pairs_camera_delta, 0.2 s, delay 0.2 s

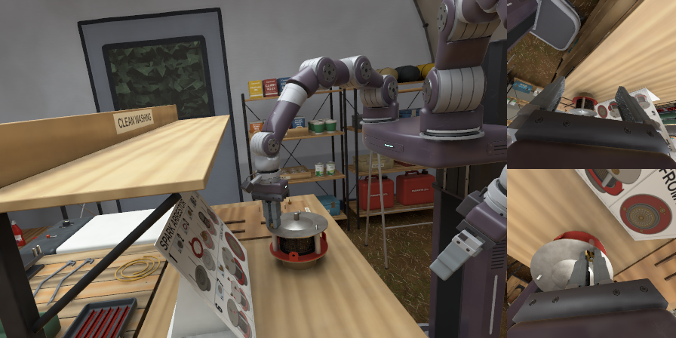R 56 151 853, 11 97 23, -85 -3 53, 13. L 350 151 515, -17 77 61, -83 22 -51, 94. Base. Camera 1271, -10 -97 -23

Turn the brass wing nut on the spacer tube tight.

R: position x=-1 y=+0 z=+0 rotation rx=+1.2 ry=+10.9 rz=+2.6 grip=+23 | L: position x=+0 y=+0 z=+0 | base forward=+0 left=+0 turn_left=+0.0
